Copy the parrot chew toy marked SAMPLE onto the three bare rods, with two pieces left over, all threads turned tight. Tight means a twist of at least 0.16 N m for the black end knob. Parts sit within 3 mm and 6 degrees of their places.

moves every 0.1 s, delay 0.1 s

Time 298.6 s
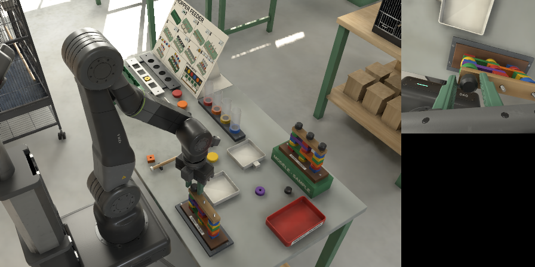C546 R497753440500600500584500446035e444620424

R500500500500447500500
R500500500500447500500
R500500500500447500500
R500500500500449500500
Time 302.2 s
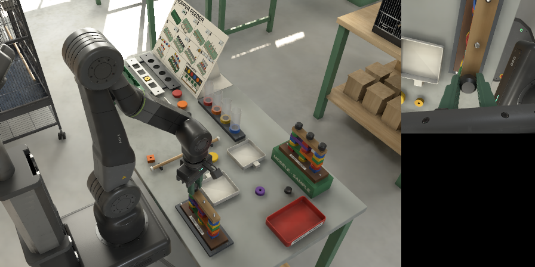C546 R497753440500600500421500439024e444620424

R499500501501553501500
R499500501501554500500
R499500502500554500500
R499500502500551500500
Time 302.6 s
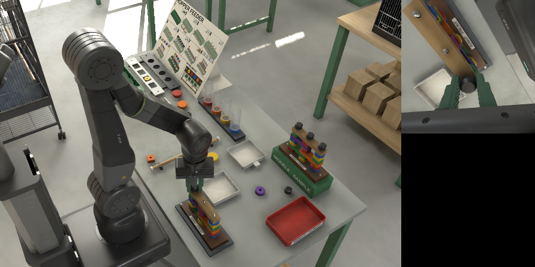C546 R497753440500600500401500516024e444620424

R500500501501541500500
R500500501501530500511
R500500502501516500500
R500500502500505500500
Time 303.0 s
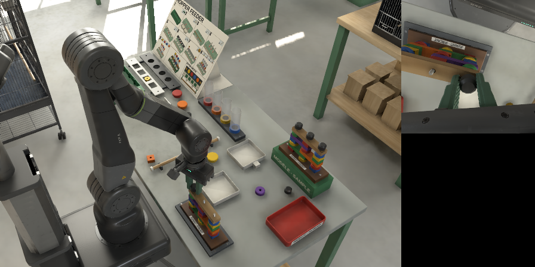C546 R497753440500600500423500564024e444620424

hold
hold
hold
hold
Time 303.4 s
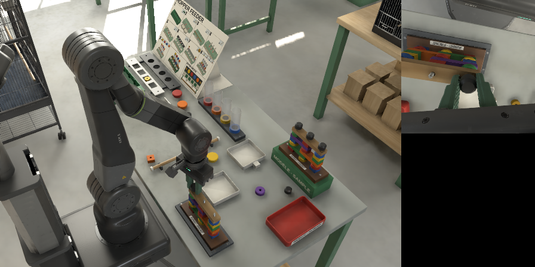C546 R497753440500600499426501568024e444620424

hold
R500500500501496500500
R500500500501477500500
R499500500500457500500
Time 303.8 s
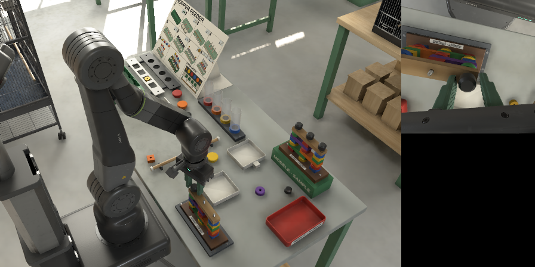C546 R497753440500600500417500556035e444620424

R499500500500448500500
R500500500500446500500
R500500500500447500500
R500499500500447500500
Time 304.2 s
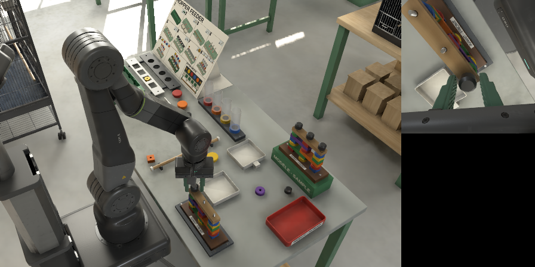C546 R497753440500600500402500478035e444620424

R500499500500446500500
R500500500500446500500
R500500500500447500500
R500500500500447500500
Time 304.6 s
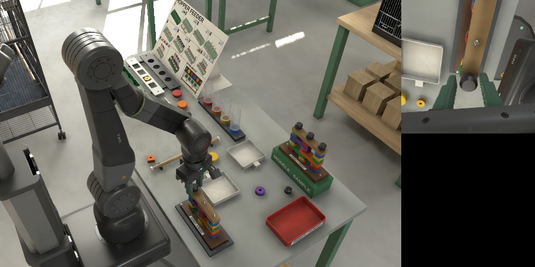C546 R497753440500600500441500419035e444620424

R500500500500447500500
R500500500500447500500
R500500500500446500500
R500500500500446500500
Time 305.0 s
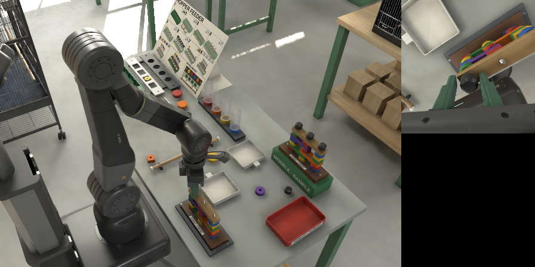C546 R497753440500600501518501402035e444620424

R500500500500447500500
R500500500500447500500
R500500500500447500500
R500500500500447500500
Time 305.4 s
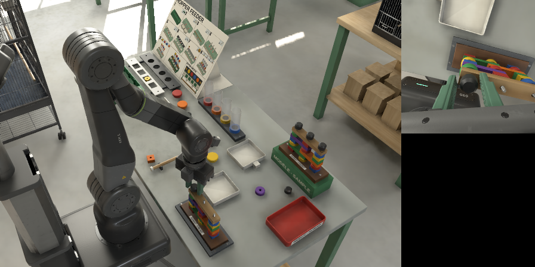C546 R497753440499600500589501455035e445620424

R500500500500446499500
R500499500500446499500
R500499500500447500500
R500500500500449500500
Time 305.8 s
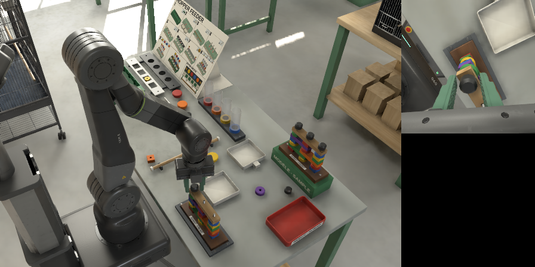C546 R497753440500600500597500526035e444620424

R500500500500458500500
R500500500500470500500
R500500500500485500500
R500500500500496500500
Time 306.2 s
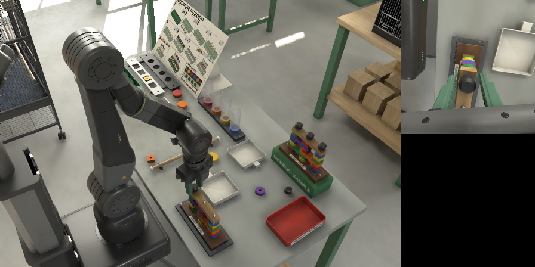C546 R497753440500600500568500573035e445620424

hold
R500500500500500500465
hold
hold
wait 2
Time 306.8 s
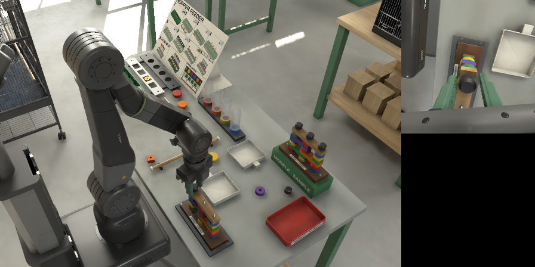C546 R497753440500600500567500574024e445620424

hold
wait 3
R500500500500522500500
R500500500500545500500
R500500500500552500500
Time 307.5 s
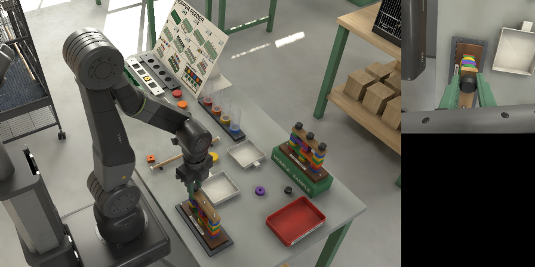C546 R497753440500600500583500556024e445620424

R500500500500552500500
R500500500500553500500
R499500500500553500500
R499500500500552501500
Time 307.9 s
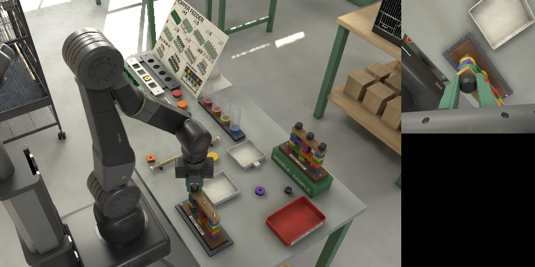C546 R497753440500600500598500479024e444620424

R499500500500552501500
R499500500500553501500
R499500501500553500500
R499500501500553500500
